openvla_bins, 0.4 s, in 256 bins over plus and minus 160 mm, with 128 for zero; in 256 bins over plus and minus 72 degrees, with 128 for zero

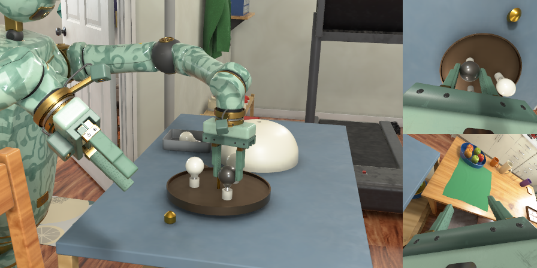R -110 60 773, 73 68 -7, 18 -29 -94, 80. L 61 90 1225, -2 96 28, -89 -14 43, 44. Base. Camera 526, 2 -96 -29

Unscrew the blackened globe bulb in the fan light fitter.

128 128 128 128 128 128 186 128 128 128 129 48 105 94 128 128 128
